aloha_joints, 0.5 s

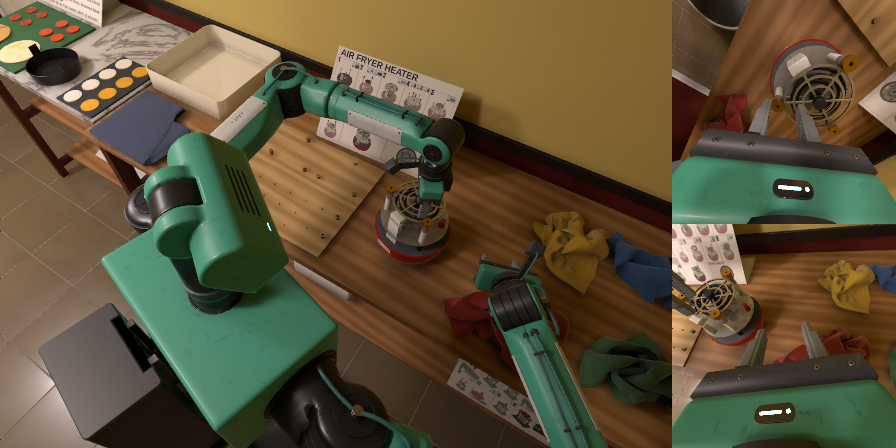R joints 70 69 -69 132 54 -51 40, 567 -217 1101, 69 42 -59, 52 -85 0, 52. L joints 96 18 -87 94 95 -95 -151, 565 -2 1093, 0 1 -100, 74 67 1, 37. Torso joints 676. Base. Camera -10 -323 1887, 40 43 -81, 74 -67 1
[1.669, 0.310, -1.521, 1.642, 1.665, -1.650, -2.642, 0.33, 1.220, 1.199, -1.206, 2.297, 0.949, -0.886, 0.695, 0.47, 0.676, 0.000, 0.000, 0.000]

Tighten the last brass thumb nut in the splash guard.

[1.755, 0.559, -1.442, 1.863, 1.783, -1.747, -2.648, 0.63, 1.219, 1.199, -1.206, 2.296, 0.949, -0.885, 0.694, 0.47, 0.676, 0.000, 0.000, 0.000]
